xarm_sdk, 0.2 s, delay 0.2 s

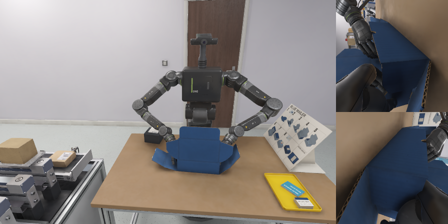R 508 -111 33, 81 1 -58, -2 100 0, 46, tips 15 16 124, 21 76 125, 4 77 125, -12 77 122, -28 79 109. L 493 111 47, 73 -2 -69, 2 100 -1, 0, tips 10 -38 123, 22 -51 126, 4 -50 125, -13 -49 122, -28 -49 109. Base. Camera 1407 0 727, -91 -17 -37, -17 98 -3
right.set_servo_cartesian([507.7, -111.2, 32.6, -179.6, 54.3, -178.7])
right.set_gripper_position(406)
right.move_thumb(15.1, 15.8, 124.2)
right.move_index(21.0, 76.5, 125.3)
right.move_middle(4.1, 76.8, 125.2)
right.move_ring(-12.3, 77.2, 121.8)
right.move_little(-27.5, 79.4, 109.4)
left.set_servo_cartesian([492.7, 111.1, 46.7, -179.5, 46.6, 179.0])
left.set_gripper_position(0)
left.move_thumb(9.6, -38.1, 123.4)
left.move_index(22.1, -51.1, 125.6)
left.move_middle(3.5, -50.0, 125.0)
left.move_ring(-12.7, -49.4, 121.7)
left.move_little(-28.0, -48.9, 108.9)
base.move(0.0, 0.0, 0.0)

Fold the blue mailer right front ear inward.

right.set_servo_cartesian([509.1, -112.5, 29.1, -179.7, 55.1, -178.6])
right.set_gripper_position(333)
right.move_thumb(15.2, 16.1, 124.5)
right.move_index(21.0, 67.7, 125.3)
right.move_middle(4.1, 68.0, 125.2)
right.move_ring(-12.3, 68.5, 121.8)
right.move_little(-27.5, 73.4, 109.4)
left.set_servo_cartesian([493.8, 112.4, 41.1, -179.9, 46.1, 178.8])
left.move_thumb(15.5, -64.9, 111.6)
left.move_index(19.6, -36.0, 118.6)
left.move_middle(4.8, -42.5, 121.7)
left.move_ring(-12.2, -46.7, 120.5)
left.move_little(-27.9, -49.6, 109.2)
base.move(0.0, -0.1, 0.0)
